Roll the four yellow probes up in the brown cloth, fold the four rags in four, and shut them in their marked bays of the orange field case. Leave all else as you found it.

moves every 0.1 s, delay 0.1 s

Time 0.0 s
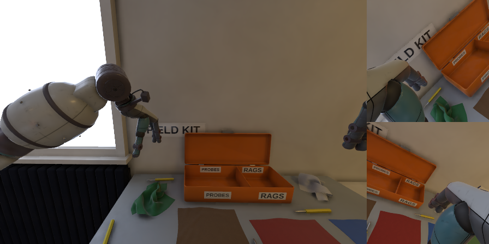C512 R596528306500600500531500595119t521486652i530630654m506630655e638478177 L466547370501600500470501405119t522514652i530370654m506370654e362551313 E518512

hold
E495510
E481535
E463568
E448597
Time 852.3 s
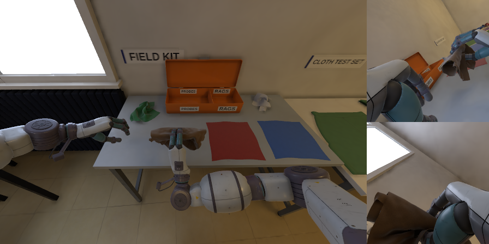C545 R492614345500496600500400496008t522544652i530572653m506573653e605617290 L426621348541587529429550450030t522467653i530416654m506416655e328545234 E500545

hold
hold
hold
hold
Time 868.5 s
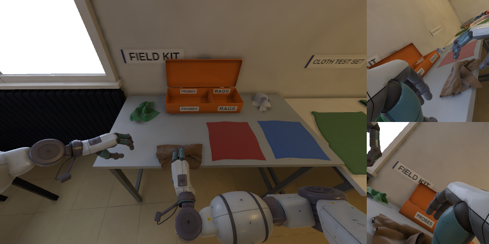C545 R494640326496562578497422562080t522507653i530608655m506608655e613624275 L431632335533591527429542444036t521470653i530413654m506414655e327553225 E500545

Le501508496
hold
Le501509496
hold
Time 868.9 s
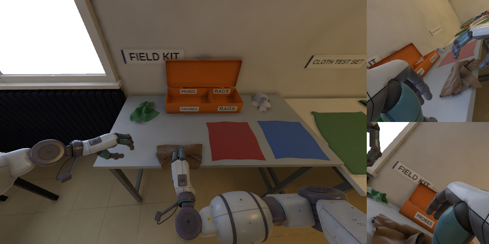C545 R494640326496562578497422562080t522507653i530608655m506608655e613624275 L431632335533591527429543444036t521470653i530413654m506414655e327556224 E500545

Le501511494
Le502511495
Le502514493
Le502514493
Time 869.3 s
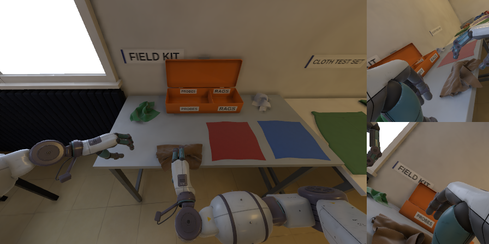C545 R494640326496562578497422562080t522507653i530608655m506608655e613624275 L431632335533591527429542444036t521470653i530413654m506414655e328559222 E500545

L501500500e503516493
Le504519492
Le504521490
Le506524491
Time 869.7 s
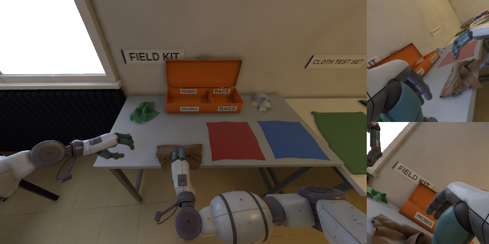C545 R494640327496562578497422562080t522507653i530608655m506608655e613624275 L431632335533591527429542444036t521470653i530413654m506414655e329566219 E500545

Le507526490
Le509528489
Le510531488
R503501498501499500500 L505502496503498498500t500504500i500497500m500496500e510527484
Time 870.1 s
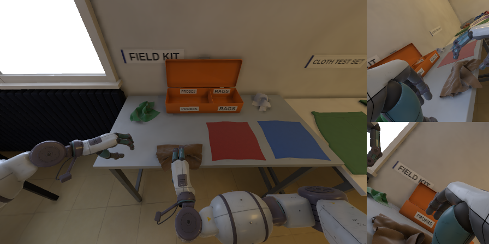C545 R494640327496562578497422562080t522507653i530608655m506608655e613624275 L431632335533590527429543444036t521470653i530413654m506414655e332576215 E500545

R508503496502496500500 L513507489506494495500t500501500i500500501m500499500e509522476
R511502494503494501500 L519508483508491493500t500503500i500497500m500497500e511520470
R513504493503494501500 L522509481508491492500t500501500i500499500m500499500
R512504493503494501500 L522508481508491491500t500503500i500496500m500497500
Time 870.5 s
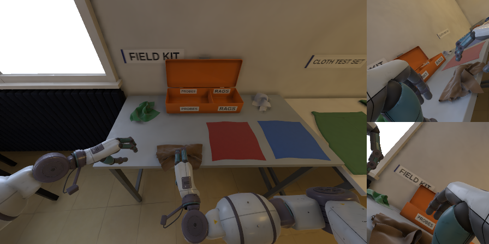C545 R496641325491560580494420560080t521507653i530608655m506608655e618621274 L436634331536586537438552441041t521473653i530411655m506411655e336586205 E500545

R511506493503493500500 L522510482508491491500t500501500i500498500
R511506494503493500500 L522510484509491491500t500503500i500497500m500497500
R512507494504493501500i500501500m500501500 L523510486509492492500t500501500i500499500m500499500
R511508495504494501500e517486495 L524511488509492493500t500504500i500498500m500498500
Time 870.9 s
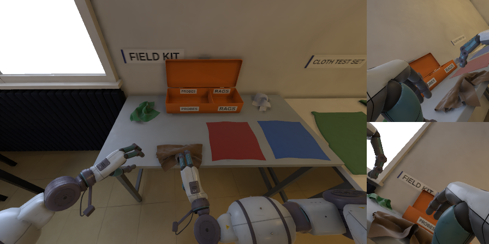C545 R501643322484556581489417555080t521507653i530608655m506608655e626616270 L446638324541575551452566442047t521475653i530408655m506408655e347603189 E500545

R510509495503494501500t500499500 L525512489508493494500t500501500i500499500
R509510496503494501500 L525512491508494494500t500503500i500497500m500497500
R508511496503494501500i500501500m500501500 L524512492509494494500t501500500i500499500m500499500
R507512497503494501500 L524513492509494494500t500503500i500497500m500498500
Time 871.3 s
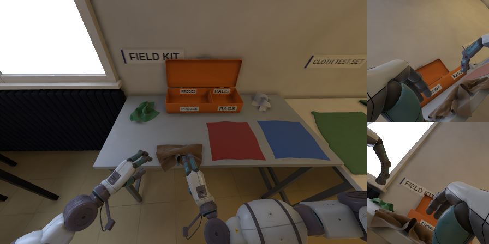C545 R504646320476551582486414549082t521507653i530609655m506609655e633611267 L456642320542565564464576446052t521478653i530406655m506405655e362617177 E500545

R506512498503495501500 L525514492508494495500t500501500i500499500m500499500
R506513498503496501500t500499500i500501500m500501500 L525515494508494495500t500504500i500497500m500497500
R505514498502496501500 L524516495508495495500t500501500i499500500m500499500
R504513499502495501500t500498500i500502500m500502500e503496501 L522518497507496496500t500503500i500498500m500498500
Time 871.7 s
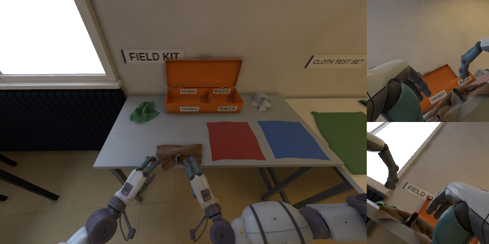C545 R506651319470547583484412544083t521506653i530610655m506610655e636609265 L466648318540553575474584453056t521480653i530403655m506403655e370623175 E500545

R504513499502495501500t500499500i500501500m500501500 L520520500506497496500t500500501i500500499
R504512499502496501500t500498500i500501500m500501500 L518520501505497497500t500503500i500497500m500497499
R504512498502497501500t500499500m500501500 L515518502504498498500t501500500i500499500m500499499
R503508499502497500500 L512514502503499499500t500503500i500497501m500498500
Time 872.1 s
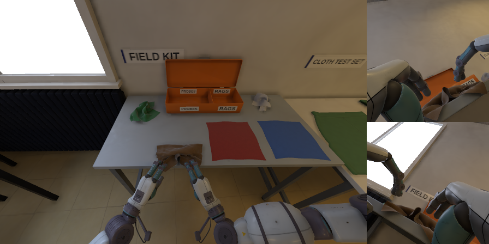C545 R508656318464544582483410540086t521505653i530611655m506611655e637608264 L474655318538545581481589460060t521482653i530402654m505401654e375629178 E500545

R502506499501498500500 L508510502502500499500t500506500i500494500m500495500
R501503501 L504506501t500510500i500491500m500491500
R500502500 Lt500511500i500490500m500490500
hold
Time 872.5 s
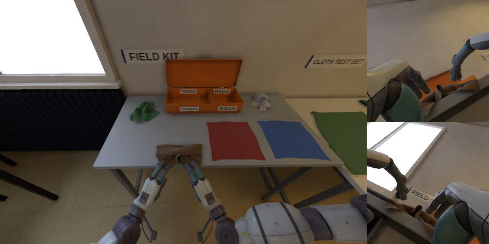C545 R508658318462543582482410539087t521504653i530611655m506612655e637608264 L477658318539542582482591462075t521490653i530394655m505394654e378632181 E500545

hold
Ri500502500 Lt500501500
R500500501501500500500i500500499 L500500501
R501500503i500502500 L500501504501499499500i500499500e499501505
R501500505501500501500i500501500 L499501505e499502507
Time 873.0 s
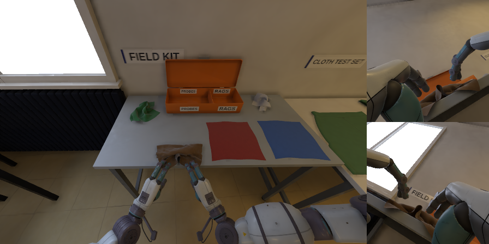C545 R508658319462542582482409538087t521504653i530612655m506612655e637608264 L477658318539542582482591462085t521495653i530389655m505389654e378632181 E500545

R501500506501500501500i500499500 L499501506t500495500i500502500m500502500e499502507
R501501506t500501500i500499500m500499500 L499501505501500500500t500499500i500500499m500501500e499502506
R501499506502500500500t500505500i500497500m500498500 L499499506502500500500t500498500i500501500m500501500e500501507
R501500505t500499500i499500500m499500500 L499500505t500501500i500501500e500501506
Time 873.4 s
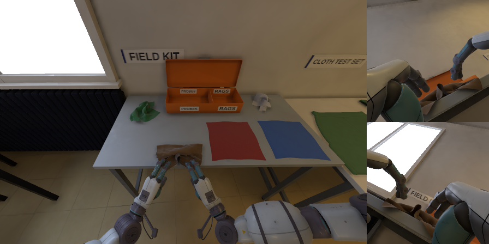C545 R509658321462541583483409537087t521504653i530612655m506612655e637608265 L477658321538541583483591463082t521493653i530390655m505390654e377633184 E500545

R501500505501500501500t500503500i500497500m500499500 L500500506501500499500i500501500e500502506
R501501505501500501500t500500499i500499500m500499500 L500502505501500499500t500499500i500501500m500501500e500502506
R501500506502500501500t500503500i500499500 L499500505t500501500e500502506
R500500506t500507500i500496500m500497500 L499500505501500499500t500499500i500502500e500502506
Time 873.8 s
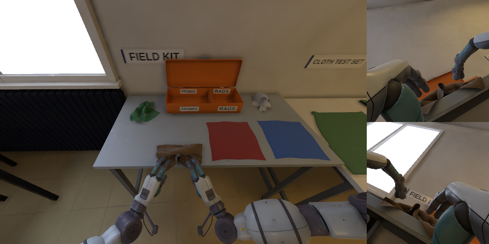C545 R509658323461539584484408535082t521507653i530610655m506610655e637608266 L476659323539539584484592465082t521493653i530391655m505391654e377634186 E500545

R500501505501500501500t500500501i500501500m500499500 L499501506501500499500t500501500i500501500
R501499506t500498500i500499500m500499500 L499500506502500499500t500499500i500501500m500501500
R501500506501500500500t500497500 L499500505t500501500
R501500506502500500500 L499500505501500500500t500499500i500501500
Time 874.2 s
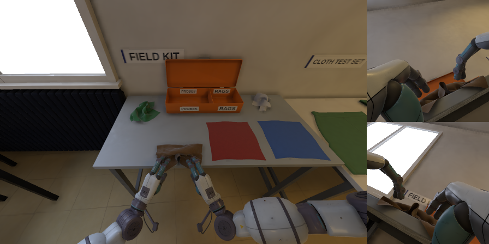C545 R510658325461537584485407533080t521508654i530608655m506609655e636608266 L476658325539536584485593467080t521493653i530392655m505392654e377635189 E500545

R501501505 L500501506501500500500t500495500i500503500m500502500
R501500505501500501500t500501500 L500501506t500499500i500501500
R501500505501500501500t500504500i500497500m500498500 L499500505502500499500t500498500i500502500
R501499505502500501500t500501500i500499500e497499505 L499499504t500490500i500508500m500504500
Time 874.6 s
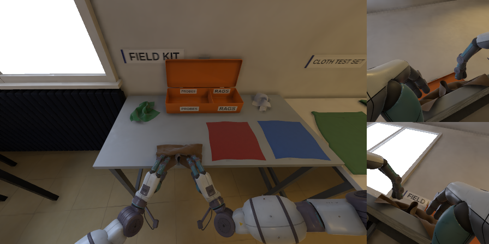C545 R510658327461535585485406532079t521508653i530608655m506609655e636608267 L476659327539535585485594468076t521490653i530394655m505393654e377635191 E500545

R501499504502500501500t500503500i500496500m500495500 L499499504502500499500t500498500i500503500
R500498503502500501500t500504500i500495500m500495500 L499498504t500497500i500504500m500505500
R501498501m500495500 L499498502501500499500t500499500i500502500m500501500
R501497500t500504500i500495500m500495500 L499497499t501490499i500507499m500502499
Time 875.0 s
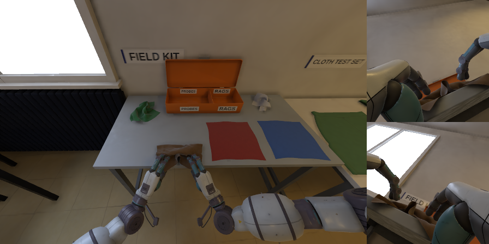C545 R510657329460532586486405529071t522512653i530603655m506604655e635608268 L475658329540533586486594470067t521486654i530399655m506397655e377636193 E500545

R501497497t500504500i500495500m500495500 L500497497500500500500t500500499i500501500m500502500
R500498495499500499500t500506500i500495500m500495500 L500497496499500501500t500499500i500503500m500505500
R500498495498500499500t500504500i500495500m500495500 L500497495t499498500i500504500
R500497495t500504500i500495500m500495500 L500498494498500501500i500505500m500505500
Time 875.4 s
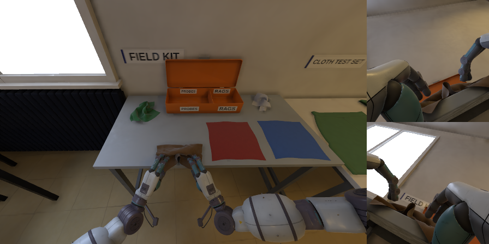C545 R510656328460532586486405529060t522517653i530597655m506598655e636607268 L475657328540533586486594470060t522482653i530403654m506400654e376635192 E500545

R500497495498500499500t500504500i500495500m500495500 L500498495498500501500t500496500i500504500m500505500
R500497495t500504500i500494500m500494500 L500497495498500501500t500496500i500504500m500505500
R500498495498500499500t500504500i500495500m500495500 L500497495498500501500i500504500m500505500
R500498496498500499500t500504500i500496500m500495500 L500497496498500501500t500496500i500504500m500505500
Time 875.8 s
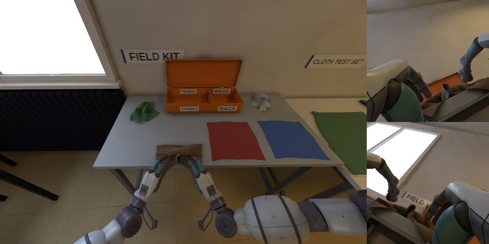C545 R510655326461535585485406532048t522522653i530591655m506591655e637606267 L475656326539536585485593468049t521478653i530409654m506407654e376634189 E500545

R500498497498500499500t500505500i500497500 L500498497498500501500t500496500i500504500m500505500
R501497498498499499500t499505500i500497500m500497500 L500499498498500501500t500496500i500504500m500505500
R500498499498499499500t499505500 L499498499t500496500
R500498499498500499500t500505500i500497500m500497500 L500497499498500501500t500496500i500503500m500503500
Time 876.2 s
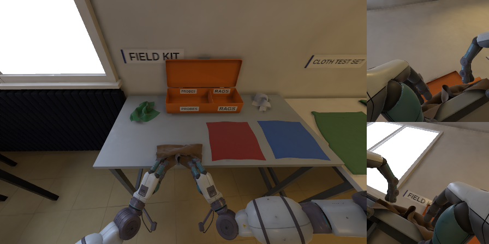C545 R511654325461538584483408534038t522527654i530586655m506586655e639605266 L475655325539539584484592465039t521473653i530414654m506413654e377634187 E500545

R500498499498500500500t500503499i500497499m500498499 L500498499t500496500m500502500
R500498499498500499500t501507498i500494499m500496499 L500498499498500501500t500496500i500503500m500503500
R500498500498500499500t500503500i500498500m500498500 L499498499498500501500m500501500
R500498500498500499500t500499500i500501500m500501500 L500498500498500501500t501489498i500507499m500504499
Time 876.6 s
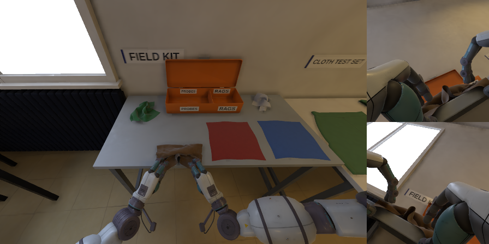C545 R511654324461541583482409537028t522533653i530581654m506583654e640604266 L475655325538541583483591463031t522468653i530417654m506417654e378634185 E500545

R500498499498500499500t500503500i500499500m500499500 L500498500498500501500t500499500i500501500m500501500
R500498499498500499500t500501500i500498500m500497500 L500498500498500501500t499498500i500501500m500503500
R501498500498500499500t500499500i500501500m500501500 L500498499498500501500t500498500i500501500m500501500
R501498500498500499500t500503500i500499500m500499500 L500498499498500501500t501489497i500507498m500503499
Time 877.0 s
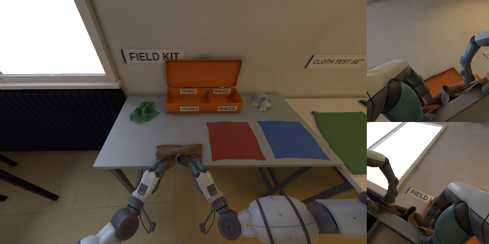C545 R511653324462544581481410540024t522536653i530580654m506581654e640603265 L475654324538544581481590460023t522464653i530421654m506419654e379634182 E500545

R500498500498500499500t499500500m500499500 L500498499498500501500t500500501i500501501m500502501
Rt500503500i500497500m500496500 Lt500499500i500501500m500501500
Ri500499500m500499500 Lt501490497i500506498m500504499
Rt500506499i500497499m500499499 Lt500501500i501500500m500501500
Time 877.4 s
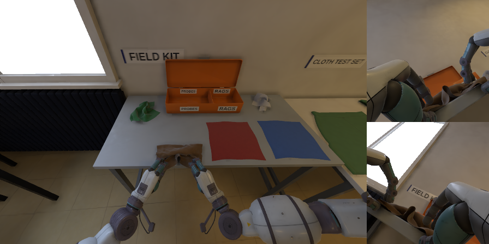C545 R511653324463547580480412542022t522536653i530579654m506579654e641602265 L475653324537547580480588458017t522460653i530423654m506422654e381634180 E500545

Rt500501500i500499500m500499500 Lt500495499i500503500m500502500
Rm500500501 Lt499508503i500495502m500499501
Rt500503499i500498500m500498500 Li500497501
Rt501509498i500494499m500496499
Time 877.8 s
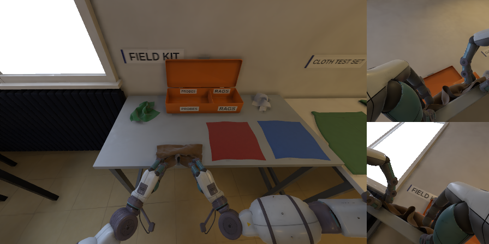C545 R511653324463547580480412542018t522539652i530577654m506578654e641602265 L475653324537547580480588458010t522456652i530426654m506424654e381634180 E500545

hold
Rt500506499i500496499m500497499
hold
Rt499500500m500499500
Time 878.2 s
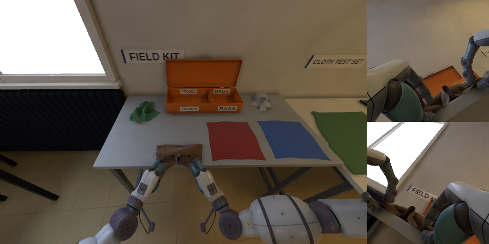C545 R511653324462547580480412542005t523548651i530571653m506574653e641602265 L475653324537547580480588458017t522461654i530423655m506423654e381634180 E500545

Rt500497501i500501501
Rt500498501
Rt500497501i500501501m500500501
Ri500501500
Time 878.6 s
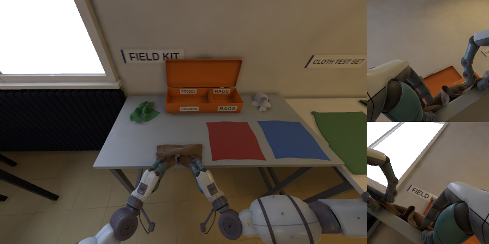C545 R511653324462547580480411542007t522546652i530572654m506574654e641602265 L475653324537547580480588458018t522461654i530423655m506423654e381634180 E500545

Rt500498501i500501500
Rt500498501
Rt500498501
hold
hold
hold
Ri500501501
Rt500499500
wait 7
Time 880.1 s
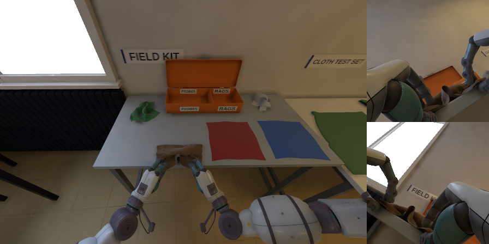C545 R511653324462547580480411542012t521542653i530574655m506574654e641602265 L475653324537547580480588458018t522461654i530423655m506423654e381634180 E500545

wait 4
R500498500499500500500 L500498501499500500500t500498500
R500497500t500501500i500499500m500499500 L500497501t500493498i500503499m500501499
R500497500499500500500t500503499i500497499 L500497501499500500500t500497500i500501500m500501500
R500498501499500499500t501510498i500493498m500497499 L500497501499500501500t500496500i500504500m500504500
R500497501499500499500t502517495i500489496m500495498e501496504 L500496502498500501500
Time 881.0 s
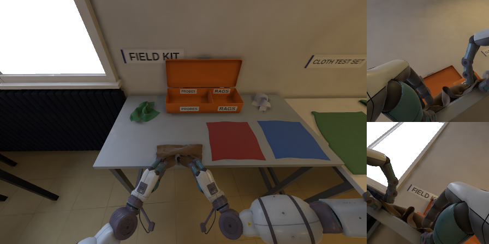C545 R511652324462547580480412543010t521543653i530573655m506573654e642602265 L475653324537548580480588457012t522457653i530425654m506424654e382635179 E500545

R500496501t502520493i500487495m500494497 L500496502t500496500i500504500m500505500
R500497500498500500500m500495498 L500497501t500496500i500504500m500505500
R500497501t502516494i499489496 L500497502499500501500t500495500i500504500m500505500
Ri499488496m500498500 Lt499493499i500505500m500505500
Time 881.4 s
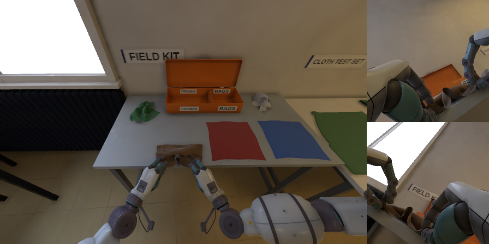C545 R511650324463549579479413544000t521552651i530568653m506567651e642600266 L475651325537550579479587455006t522456654i530429655m506430654e385636177 E500545

Lt499492499i500505500m500505500
Rt503515494i500487495m500497499 Lt499492499i500505500m500505500
Rt503516494 Lt499491499i500505500m500505500
Ri499487495 Lt499492498m500501500
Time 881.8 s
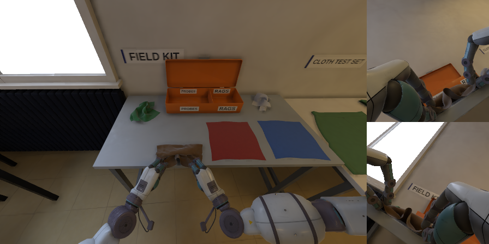C545 R511650325463550578479413545000t521552651i530568654m506566652e642600266 L475651325536551578479586454000t522454655i530435655m506436654e388637175 E500545

Lt500482494i499509496m500503498
Lt501473491i499515494m501506497
Rm500496499 Lt502468488i499518492m501508496
Lt502473490i499517493m500506497
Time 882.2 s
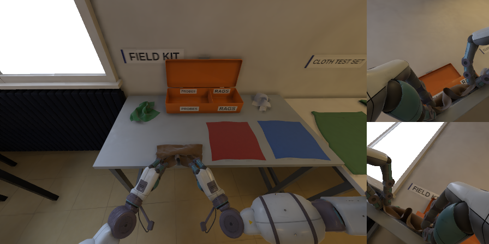C545 R511650325463550578479413545000t520553651i530568654m506566652e642600266 L475651325536551578479586454000t522451655i530435655m506439653e388637175 E500545

Lt501481493i498512495m500504498
Rt504516494i499486495 Lt501484495i497509497m500502499
hold
hold
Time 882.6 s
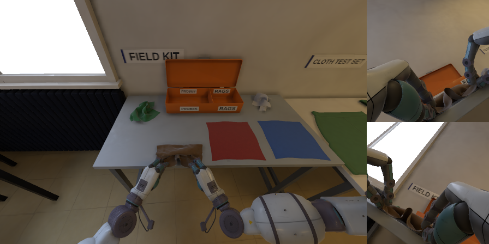C545 R511650324463550578479413545000t520552651i530568654m505566652e642600266 L475651325536551578479586454000t521450654i531435656m506440654e387637176 E500545

R501500500 L499500500i499510496
R502499500 L498499500m501503499
R503499499 L497499499
R504499499t504517493m501496498 L497499498i499511496
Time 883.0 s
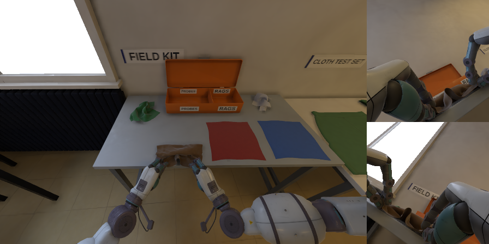C545 R511650324463550578479413545000t520552651i529567654m505566653e643599266 L474651325537551578479586454000t521450654i530434656m506439654e387637176 E500545

R505499499 L496499498
R506498499 L495498499
R506498499 L494498499
R506498498 L494498498
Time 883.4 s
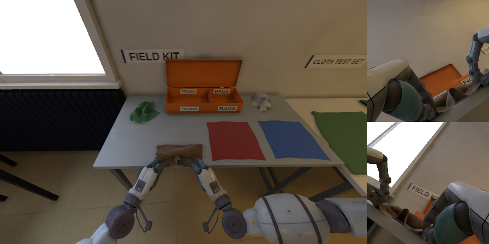C545 R513649324463550578479413545000t520552651i529567654m506566653e644598264 L473650325537551578479586454000t521450654i530434656m506439654e385635175 E500545

R506498498500501499500 L495498497
R506498498 L495498498
R506498499 L495499498
R506499499 L494499498e489493502
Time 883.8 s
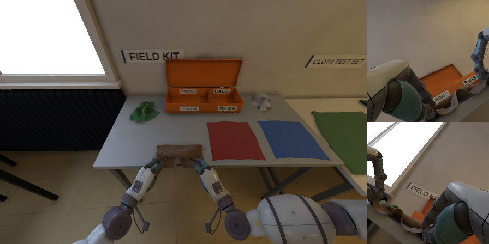C545 R516649323464550579479413545000t520552651i529567654m506566653e646597263 L471649324537550578479586454000t521450654i530434656m506439654e383634175 E500545

R506499499 L494499498e489493502
R506498498 L494499498e492494501
R506498498 L495499498
R506498499 L495498498501500500500
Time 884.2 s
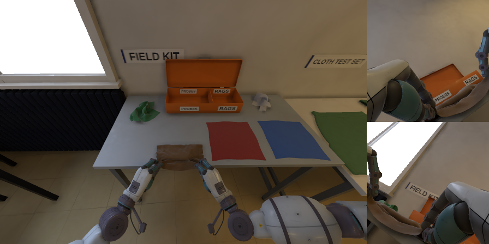C545 R518648323464550579479413545000t519552651i529567654m506566653e648595261 L468649323537551578479586454000t521450654i530434656m506439654e379631175 E500545

R505499499 L495498499
R505499499 L496499499
R504499499 L497499499
L498499499
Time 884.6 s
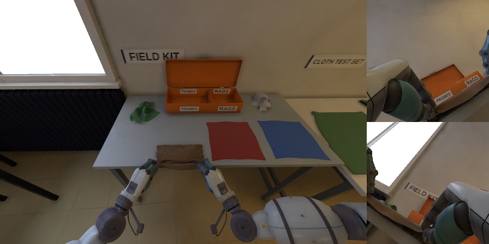C545 R520647322464550579479413545000t519552651i529567654m506566653e649593260 L466648322537550578479587455000t521450654i530434656m506439654e376629176 E500545

hold
Lt502482494i499513495
Lt502480493i499514495m500505498
R501500500 L499500500t502478492i499516494m500506497
Lt502475490i498517493m500507496
Lt503473489i498518492
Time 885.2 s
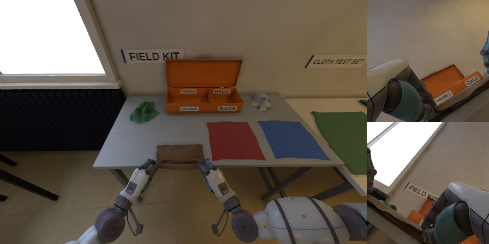C545 R521647322464550579479413545000t519552651i529567654m506566653e650593259 L466648322537550579479587455000t521450654i531434656m506439654e375628176 E500545

Lt503472489i498519492m501507496
hold
hold
hold
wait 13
